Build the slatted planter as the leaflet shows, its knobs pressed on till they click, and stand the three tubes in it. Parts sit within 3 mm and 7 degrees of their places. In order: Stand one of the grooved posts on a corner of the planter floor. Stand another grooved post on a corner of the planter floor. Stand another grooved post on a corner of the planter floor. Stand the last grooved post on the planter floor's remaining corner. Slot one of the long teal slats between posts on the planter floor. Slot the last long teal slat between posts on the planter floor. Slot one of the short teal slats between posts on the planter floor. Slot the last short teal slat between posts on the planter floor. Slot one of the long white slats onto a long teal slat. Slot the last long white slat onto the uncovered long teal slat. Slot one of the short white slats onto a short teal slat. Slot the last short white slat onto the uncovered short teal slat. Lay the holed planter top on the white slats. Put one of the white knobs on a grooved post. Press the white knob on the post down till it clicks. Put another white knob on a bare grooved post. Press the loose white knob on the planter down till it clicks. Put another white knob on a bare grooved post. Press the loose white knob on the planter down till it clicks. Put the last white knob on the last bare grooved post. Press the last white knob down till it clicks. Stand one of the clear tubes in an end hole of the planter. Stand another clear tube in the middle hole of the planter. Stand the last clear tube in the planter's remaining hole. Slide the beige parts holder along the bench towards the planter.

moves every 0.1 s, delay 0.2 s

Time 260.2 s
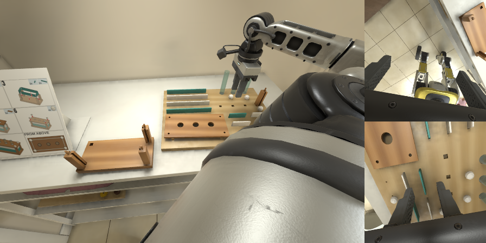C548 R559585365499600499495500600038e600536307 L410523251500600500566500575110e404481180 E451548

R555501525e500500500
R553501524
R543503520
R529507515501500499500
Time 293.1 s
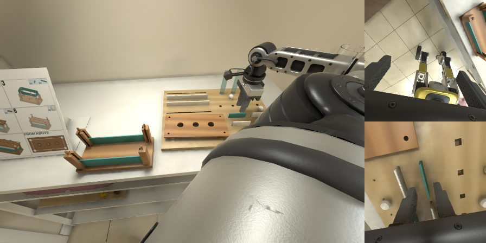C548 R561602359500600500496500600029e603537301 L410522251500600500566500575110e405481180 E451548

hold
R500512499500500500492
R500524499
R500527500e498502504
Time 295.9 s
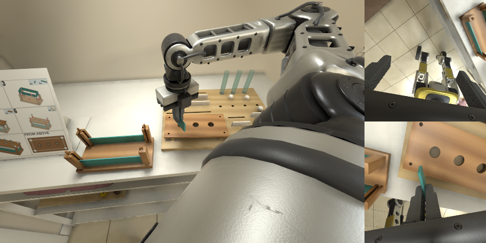C548 R491587327500600500590500544004e561524342 L410523251500600500566500575110e404481180 E451548

R452489478500524501500
R464496483500518501500
R476503489500512500500
R488504495500506500500
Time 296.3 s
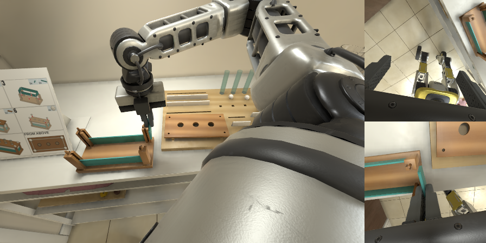C548 R472582319500600500599500513004e538517346 L410522251500600500566500575110e405481180 E451548

hold
R501500500500500501500
R501500500
R500501500
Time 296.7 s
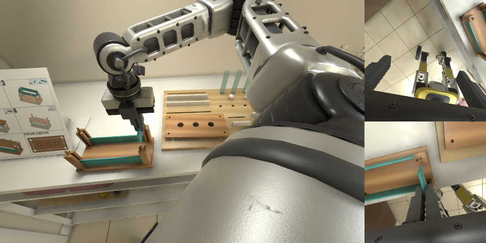C548 R469584317500600500600500507004e534517346 L410522251500600500566500575110e405481180 E451548

R500503501499500500500
R501505501
R501505501498500500500
R500506501
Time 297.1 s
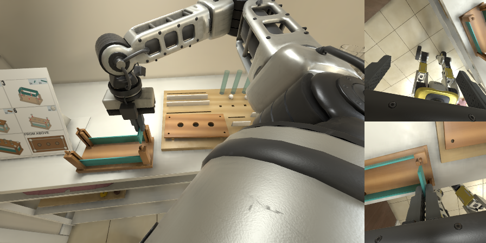C548 R469585318500600499600500507004e534518347 L410522251500600500566500575110e405481180 E451548

R500506501
R500506500
R500505500
R500506500
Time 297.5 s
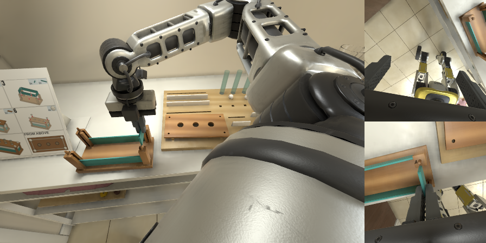C548 R469587318500600498600501507004e534519347 L410522251500600500566500575110e405481180 E451548

R500506500
R500506500
R500505500
R500504500
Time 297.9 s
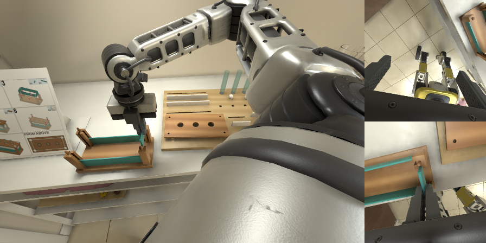C548 R469590318500600498600500507004e534520347 L410522251500600500566500575110e405481180 E451548

hold
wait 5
R501499500
hold
R500500500
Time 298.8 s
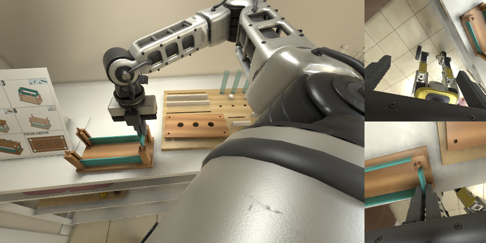C548 R469591318500600498600501507004e534521347 L410522251500600500566500575110e405481180 E451548

hold
R500501500
R500510500
R500522500e494506500
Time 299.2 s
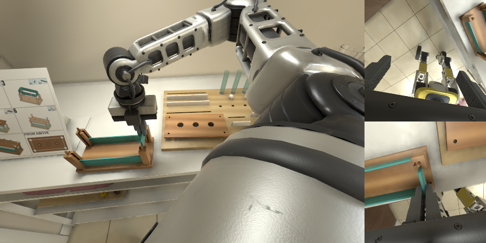C548 R469590318500600498600501507004e534521347 L410522251500600500566500575110e405481180 E451548

R500530500
R500532500
R500529499
R500523500
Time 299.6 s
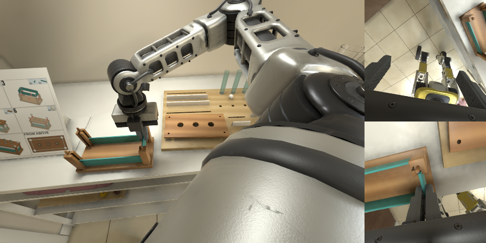C548 R469600318500600498600500507004e532525347 L410522251500600500566500575110e405481180 E451548

R500515500
R500508500500500500516
hold
hold
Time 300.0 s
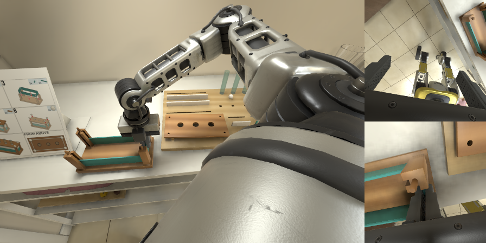C548 R469609318500600498600500507006e530528347 L410522251500600500566500575110e405481180 E451548

hold
R500499501
R506485503500498500500
R515468506501494500500
R533467511501487500500
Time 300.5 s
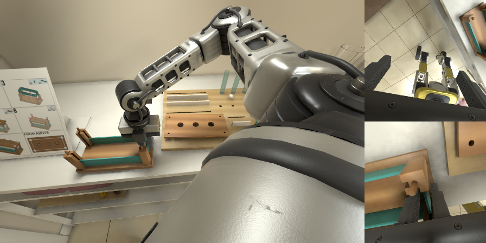C548 R470607318500600498600500508020e532527347 L410522251500600500566500575110e405481180 E451548

R550479517500481500503e564492493
R561491521500477500500
R563498521500476500500
R564502520500476499500
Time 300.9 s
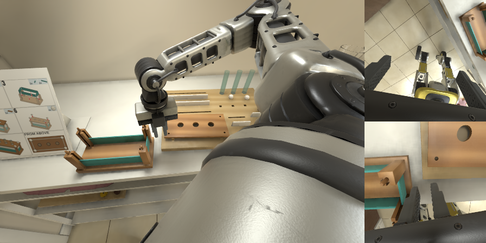C548 R488597325499600499595501533023e556525344 L410523251500600500566500575110e404481180 E451548

R564503520500476499500
R564503519500475499500
R565503519501475499500e556521442
R565503518501475500503
